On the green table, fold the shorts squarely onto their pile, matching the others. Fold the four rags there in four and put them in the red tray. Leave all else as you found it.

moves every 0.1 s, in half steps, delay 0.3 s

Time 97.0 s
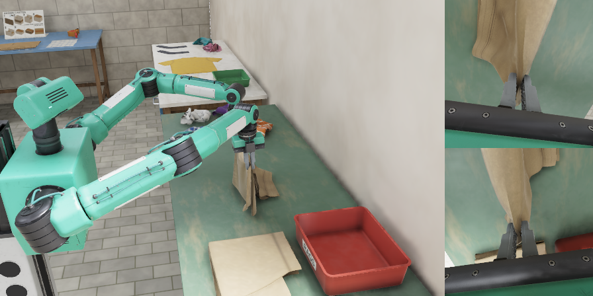C527 R519699592506600501598493516009e465643512 L512700643507600501402507484009e418639670

hold
R498488496500500498500 L500488498
R498478496 L500478496500500498500
R501466494500500498500 L501466494500500496500
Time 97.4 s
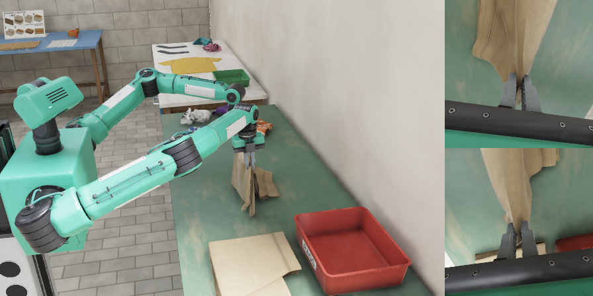C527 R519699592506600501598493516009e465643512 L512700643507600501402507484009e418639670

R501460490500500496500 L501460492e503484490
R504450486 L505450489502500496500e506478485
R508444483503500494500 L508442485503500494500e510478483
R509442477503500494500 L508440479501500494500e510480483
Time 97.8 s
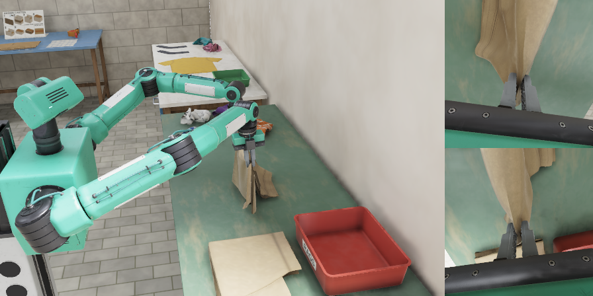C527 R520694592508600501598492516009e464641512 L513695643508600501402508484009e418637670

R509442471501500494500 L509442473501500494500
R510450467501500494500 L510450467503500494500
R513460461501500494500 L512460463503500494500
R516468451 L515466453501500494500
